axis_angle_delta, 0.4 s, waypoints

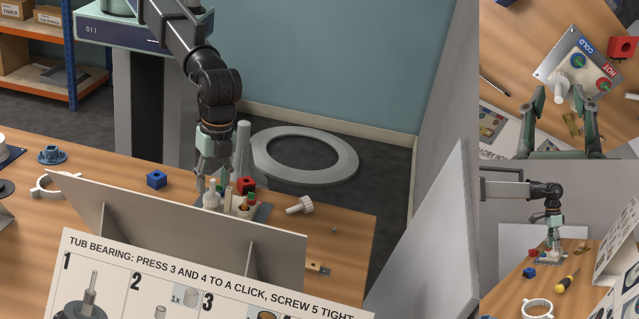R 615 476 82, 0 0 -100, -67 74 0, 45. Base. Camera 1582 765 752, -83 -20 -51, -28 96 8

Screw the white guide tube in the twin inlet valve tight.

position: 0.0 0.0 -0.5; rotation: 0.00 0.00 1.00 60.9; gripper: 4.5
base: 0.0 0.0 0.0
